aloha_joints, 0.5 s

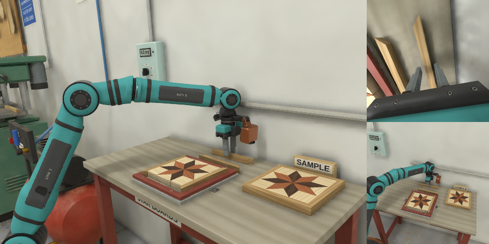R joints 4 24 77 0 79 61, 889 -59 883, 0 0 -100, 91 42 0, 31. Camera 397 -1138 1291, 26 94 -22, 96 -28 -7
[0.070, 0.411, 1.343, -0.002, 1.383, 1.067, 0.29]

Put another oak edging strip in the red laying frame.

[0.071, 0.411, 1.335, -0.002, 1.393, 1.067, 0.00]
